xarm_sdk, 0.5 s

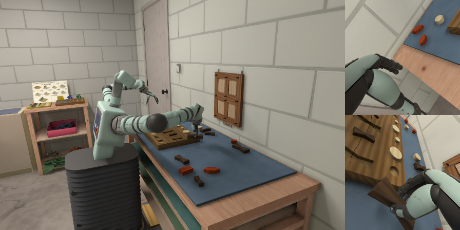R 510 -317 90, 1 -1 -100, 53 85 0, 14, tips 13 26 104, 18 52 105, 4 53 105. L 498 459 145, -1 -1 -100, -97 25 0, 81, tips 13 10 103, 18 -89 104, 3 -90 105. Base. Camera -112 -1420 568, 38 89 -27, 91 -40 -3
right.set_servo_cartesian([510.4, -317.5, 90.0, -179.9, 0.7, 147.9])
right.set_gripper_position(143)
right.move_thumb(12.6, 26.1, 103.9)
right.move_index(17.9, 51.8, 104.6)
right.move_middle(3.7, 52.9, 105.0)
left.set_servo_cartesian([498.2, 459.0, 145.1, 179.8, -0.4, -104.7])
left.set_gripper_position(850)
left.move_thumb(12.7, 10.4, 103.3)
left.move_index(17.8, -89.1, 104.3)
left.move_middle(3.4, -89.5, 105.2)
base.move(0.0, 0.0, 0.0)

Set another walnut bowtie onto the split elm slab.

right.set_servo_cartesian([485.9, -199.7, 89.8, -180.2, 0.1, 157.7])
right.set_gripper_position(0)
right.move_thumb(14.0, 43.2, 97.9)
right.move_index(17.4, 41.6, 100.8)
right.move_middle(3.8, 46.2, 102.7)
left.set_servo_cartesian([497.9, 459.1, 145.2, 179.8, -0.5, -104.7])
